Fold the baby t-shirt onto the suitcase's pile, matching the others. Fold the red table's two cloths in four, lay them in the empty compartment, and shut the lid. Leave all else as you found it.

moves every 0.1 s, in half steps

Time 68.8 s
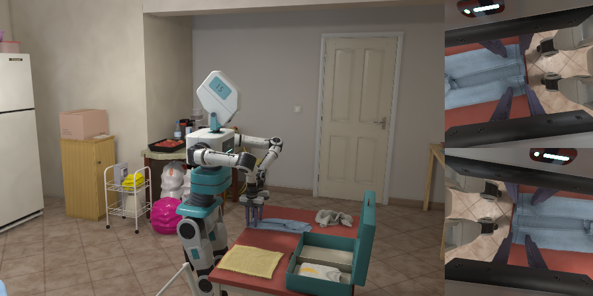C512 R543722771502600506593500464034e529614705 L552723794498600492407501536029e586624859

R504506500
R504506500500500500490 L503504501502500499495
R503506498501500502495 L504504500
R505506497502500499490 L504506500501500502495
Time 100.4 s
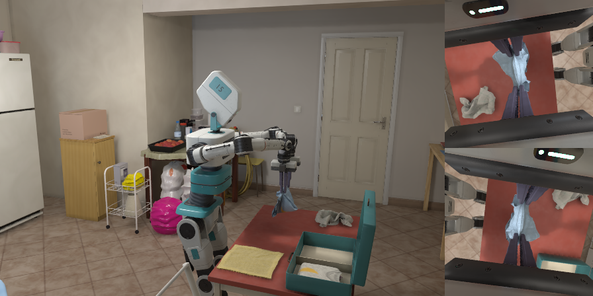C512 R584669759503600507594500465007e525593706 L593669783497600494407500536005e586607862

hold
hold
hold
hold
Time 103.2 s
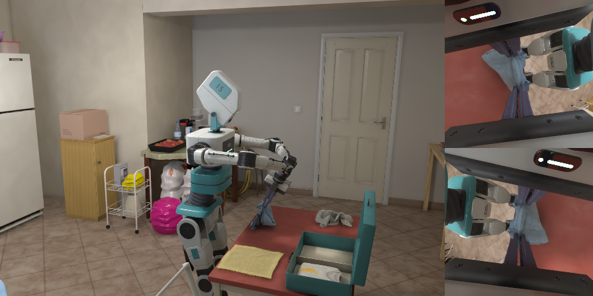C512 R559692768462590521586542471007e530611707 L568692792459591509416458535005e586624860

hold
hold
hold
R513504494499502498500 L513502494
R528508488500502496500 L528506488499500498500
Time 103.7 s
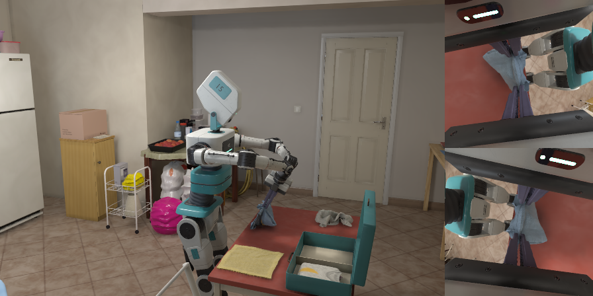C512 R561693767463591521586541470007e530611707 L570693791459591509416458535005e586625859

R532508487500500496500 L532510487498500497500
R532508487497500495500 L533510489497500495500
R532508487497500495500 L530508488
R532508487499500494500 L532508487498500497500e500494484
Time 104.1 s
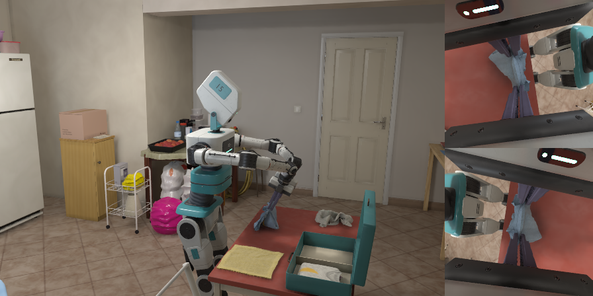C512 R567694765466592520587538469007e531612709 L576694789461592508415461535005e586625856

R536508485499502494500e506498510 L536508485499500494500
R540506485498502492500 L540506485498500492500
R543506486498500492500 L542504484498500492500
R542506484496500493500 L542506484498500492500
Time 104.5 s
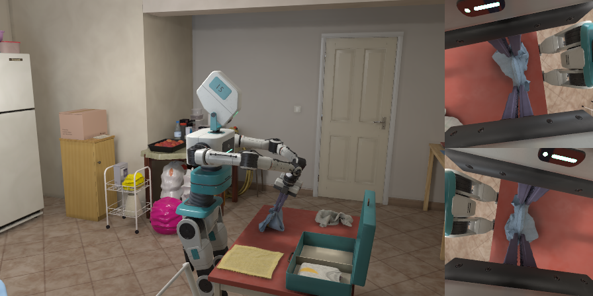C512 R577696761472594518589533468007e533613712 L586696785466594506413466536005e585624852

R542506484496500493500 L542506484497500490500
R538506486498500492500 L540506485496498493500
R524504490 L524502490
L508502498499500498500
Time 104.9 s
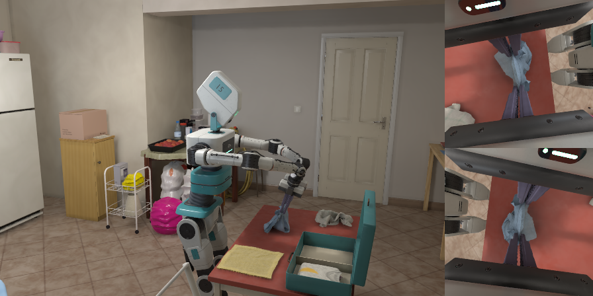C512 R583697758475595517590529468007e535614714 L592697782469595504412470536005e584624849

hold
hold
L500498500
hold
hold
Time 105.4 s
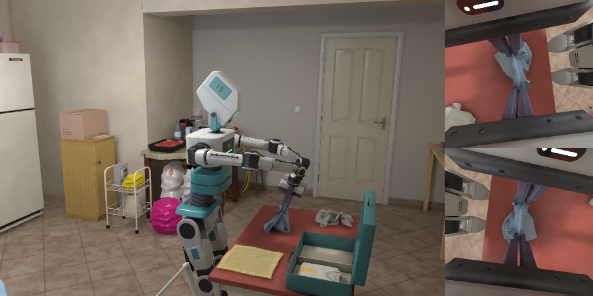C512 R583697758475595517590529468007e535614714 L592697782470595504412470536005e585624849

hold
R508506498 L507508496502500499500
R513512494499500498500 L512514493501500497500
R514516492 L513516490
R515516491498500497500 L515514491500500496500
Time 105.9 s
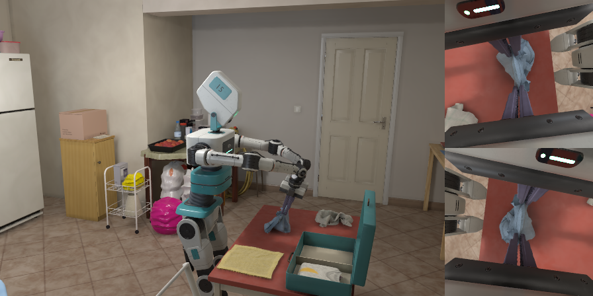C512 R586699757476596516590528467007e536616716 L594699781471596504411471536005e584625846

R522510489497500495500 L520510488498500492500
R528504485498500492500 L527506483497500490500
R530504484497500490500e503494505 L531504481497498490500
R529504482497502490500e506494506 L529502482497498490500
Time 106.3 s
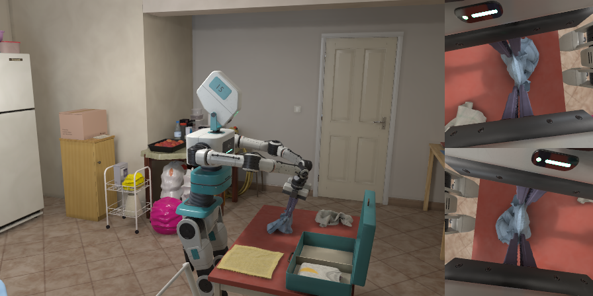C512 R590701755480597515591524467007e536616718 L599701778476597503410476536005e583625843

R530502484497502490500e506498506 L530502484497500490500
R529502482497500490495 L530504484497500490500
R528504485497500490500 L530504484497500490500
R528506485495500489500 L528506485495500489500
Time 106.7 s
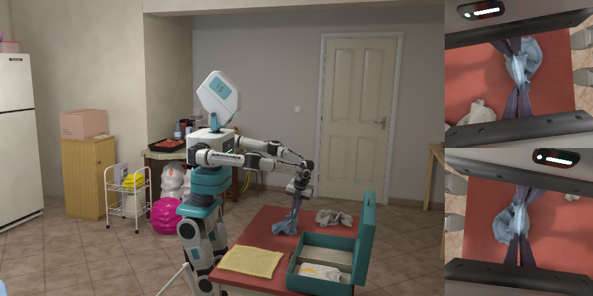C512 R598702751488599512593516466007e537616719 L606702774483599500408484536005e582625839

R527506486495500489500 L527506486495498489500
R527506486495502489500 L527506486495498489500
R527506486495502489500 L526506484494500487500e501494495
R525506487495500489500 L524506485495500489500
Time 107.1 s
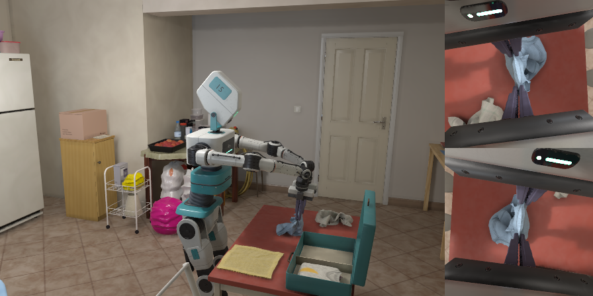C512 R603703748496600509593507465005e537617719 L612703771492600496407494536005e581625838

R515502491498500492500 L515502491
L506500499498500497500
L501500502499500498500
hold
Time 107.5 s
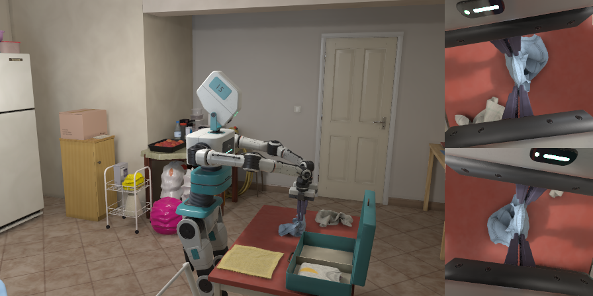C512 R605703746500600508593503465005e537617718 L614703770495600495407497536005e581625838

L499500498
hold
hold
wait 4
R500500500500500500510
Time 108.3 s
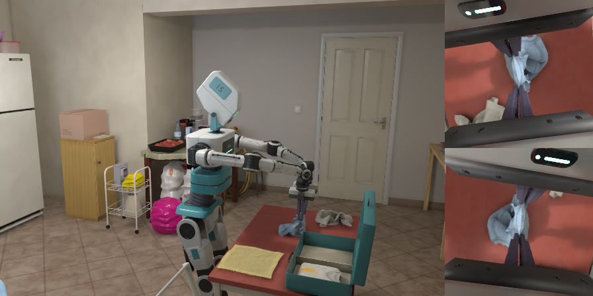C512 R605703746499600508593503465005e537617718 L614703770495600495407497536005e581625838

hold
hold
hold
R500502500500500500497
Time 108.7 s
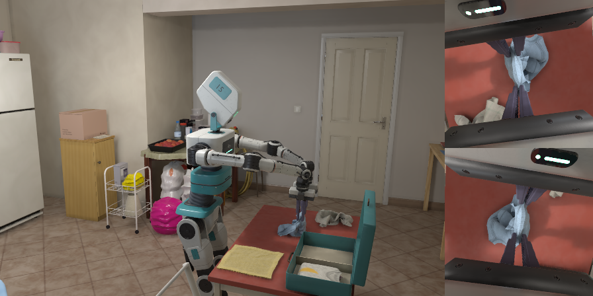C512 R605703746499600508593503465015e537617718 L614703770495600495407497536005e581625838

hold
R500500500
R500500500500500500509
hold
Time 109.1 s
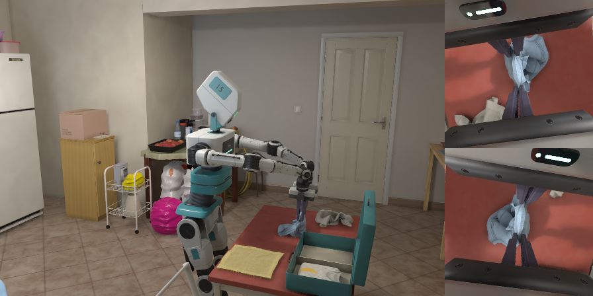C512 R605704746499600508593503465012e537617718 L614703770495600495407497536005e581625838

R500500500
hold
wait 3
R500500500500500500493
R500500500500500500493
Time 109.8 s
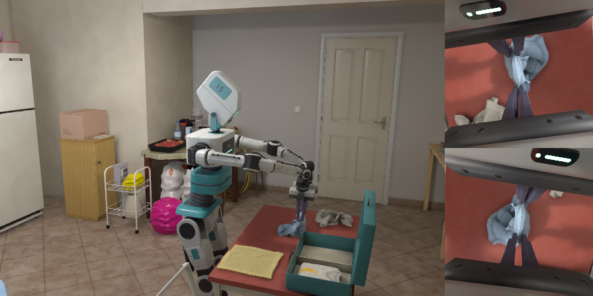C512 R605704746499600508593503465014e537617718 L614703770495600495407497536005e581625838

R500500500500500500493
hold
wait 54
R503488498 L504490500
R508478498499500498500 L508478498499500498500
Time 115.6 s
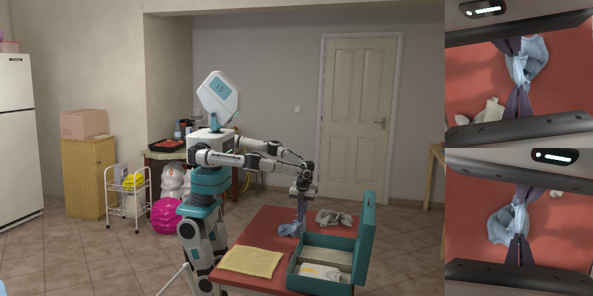C512 R606703746499600508593503464004e537617718 L615703770495600495407497536005e581624838

R508474498 L508474498
R508474498499500498500 L508476498499500498500
R508474498e499480503 L510476497499500498500
R508474498499500498500 L510474497
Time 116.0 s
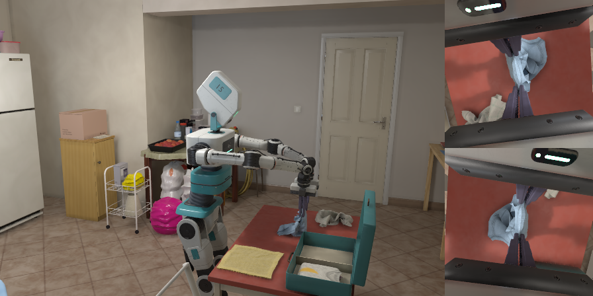C512 R607697746501600507593502464004e537613719 L616697769496600494407498536005e581622838

R508474498 L508474498500500496500
R507478496499500498500 L508478498
R503486498 L506486499
hold
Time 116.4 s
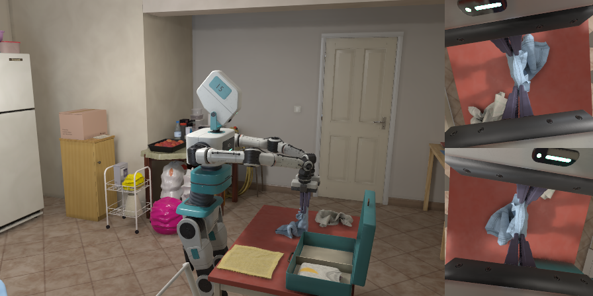C512 R609692745502600506593500464004e537611719 L618693769498600494407500536005e581619837

hold
hold
hold
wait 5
R516494495498500492500 L513494494496498493500
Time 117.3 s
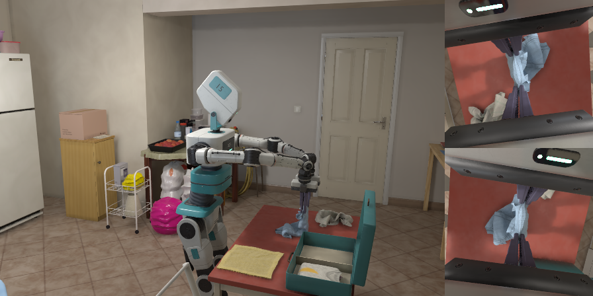C512 R609692745503600506593500464004e537611719 L618692768498600494407500536005e581619837

R529488490496502486500 L526486489494498487500
R532484487495502484500 L532484487493498485500
R532484487494502483500 L532484487492498484500
R532486487494502483500 L530484488492498484500
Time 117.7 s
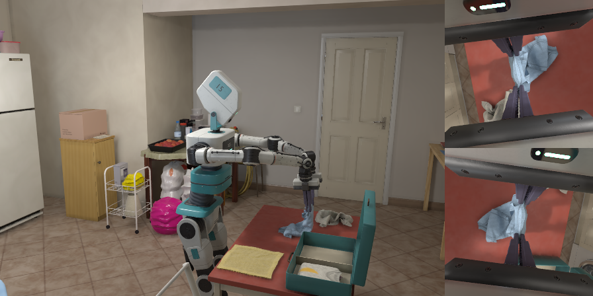C512 R616689742515599502592486463004e536609717 L625689766510599488407513534005e582617839

R532486487495500484500 L530486488494500483500
R531492486495500484500 L532494487495500484500
R531500486493502485500e498494501 L534500486493498485500
R532504487494502487500e502496508 L531502486493498485500e501496497
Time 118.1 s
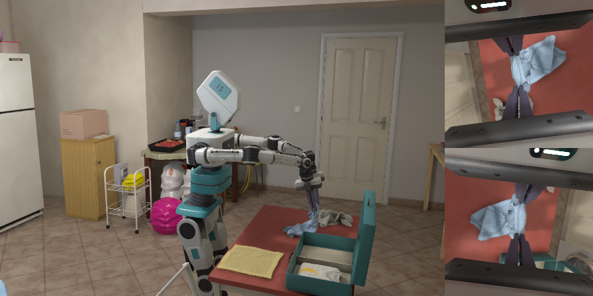C512 R623688739526596497590475464004e536608717 L632688763521596484409525532004e582617840

R532502487496500486500 L532502487493500485500
R531502486495500484500 L531502486493500485500
R529504487493502485500 L531504486496498486500
R530504488494502487500 L531502486496498486500
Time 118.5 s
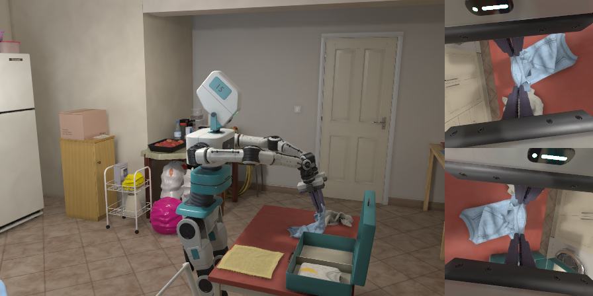C512 R630688736536593493586464464004e536608718 L639688760531593481412536531004e582617838

R529502487494500487500 L528502488494500487500
R518502491 L516502492497500490500
L506500499
hold
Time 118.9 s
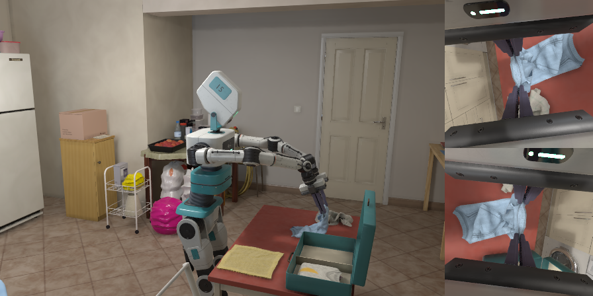C512 R633689735541591492584459465004e536609718 L642689759536591479414541530004e582618838

hold
hold
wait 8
R493508497500494500500 L487508498500492500500
R488516496500486500500 L476516498500484500500
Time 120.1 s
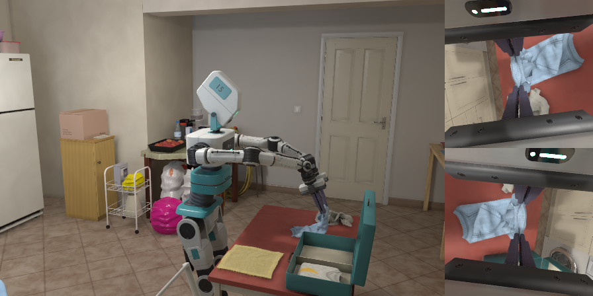C512 R633689735541591492585459467004e536610717 L641689759536591480413541527004e582618838

R485518495500482500500 L470520497500482500500
R485518495500482500500 L470518497501482502500
R485518495500482500500 L471520499501482502500
R482520494500482500500 L469520500500482500500
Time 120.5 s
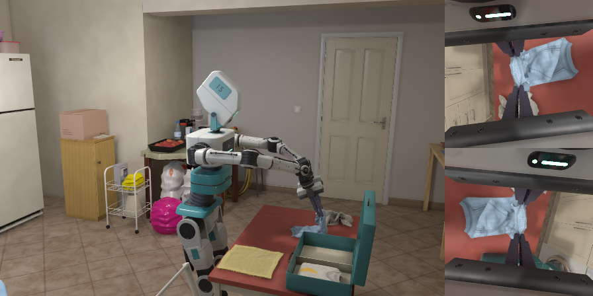C512 R630693734541591497588459477004e533612712 L635693758538591485410540517004e581619837

R476524496501484502500e486504478 L464524499501484502500
R468528498501488502500 L458528500499488503500
R466530497501488502500 L455530499499490503500e499500498
R465530500501490502500 L456530501499490503500e499500494
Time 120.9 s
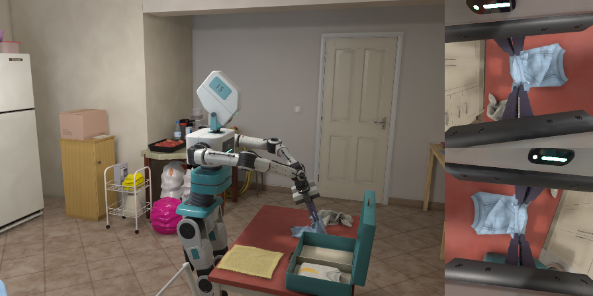C512 R623699733541591503591460488004e529613706 L626699758539592489408539506004e581620836

R465532500499494503500 L460530499501492502500e497512495
R464534503500496504500 L462534502502496503500e497514499
R464534503 L465534505
R466532502 L467534504499500503500
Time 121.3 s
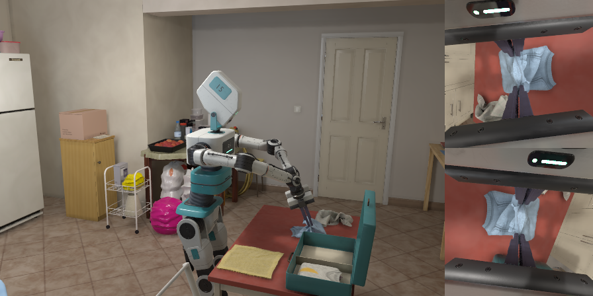C512 R617705733539592504592462491004e527614702 L618706758537592491407538503004e580622835

R472532501500500504500 L471532502499500505500
R478530502 L479530501
R482530501500500504500 L482530501500500504500
R482528501500500504500 L481526500500500504500
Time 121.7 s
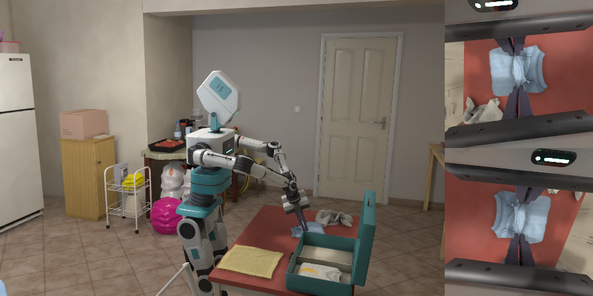C512 R611713734537593505593464491004e525617701 L612713759535593491406535503004e580626836

R488516500 L488516500
hold
R500500500
hold
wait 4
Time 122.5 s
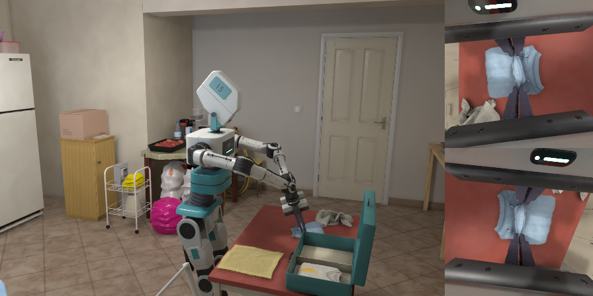C512 R609715734535594505593465491004e525618701 L610716759533594491406534503004e580627835

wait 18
R500502500498498501507 L500500500500500500510
R500502500498498501518 L498500501500500500518
R498502501 L498502501
R497502499501500502525 L498500501502500499525
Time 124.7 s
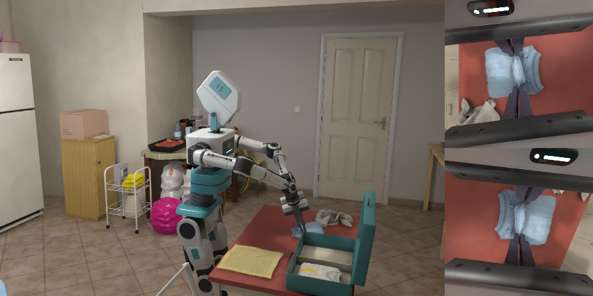C512 R609716734535594504594466492014e525618701 L610716759533594491406534503010e580627835

R493500500 L493498500
R487496501500500500507 L487496501500500500506
R484494500 L484494500
R484492500e495484491 L484494500
